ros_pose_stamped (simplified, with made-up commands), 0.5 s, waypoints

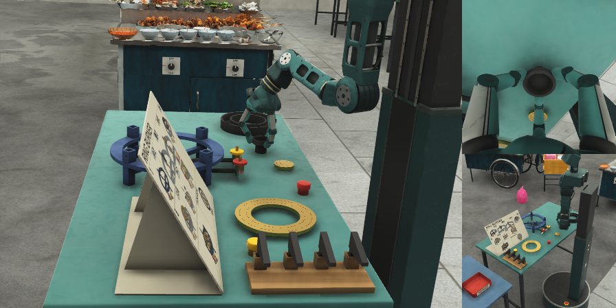R 215 -276 40, 0 0 -100, -93 36 0, 48, tips 0 -32 152, 29 16 152, -28 16 152. Base. Camera 848 1333 614, -30 -89 -34, -95 30 5
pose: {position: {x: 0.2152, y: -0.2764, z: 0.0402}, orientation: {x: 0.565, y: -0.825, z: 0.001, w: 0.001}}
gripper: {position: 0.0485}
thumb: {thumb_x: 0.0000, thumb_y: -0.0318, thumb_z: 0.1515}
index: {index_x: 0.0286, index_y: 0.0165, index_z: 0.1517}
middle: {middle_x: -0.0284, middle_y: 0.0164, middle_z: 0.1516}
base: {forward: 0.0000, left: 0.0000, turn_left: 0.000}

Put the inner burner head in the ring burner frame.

pose: {position: {x: 0.3801, y: -0.3067, z: 0.1207}, orientation: {x: 0.690, y: -0.723, z: 0.037, w: 0.004}}
gripper: {position: 0.0346}
thumb: {thumb_x: 0.0000, thumb_y: -0.0082, thumb_z: 0.1415}
index: {index_x: -0.0008, index_y: -0.0009, index_z: 0.1359}
middle: {middle_x: 0.0010, middle_y: -0.0005, middle_z: 0.1358}
base: {forward: -0.0002, left: 0.0000, turn_left: 0.000}
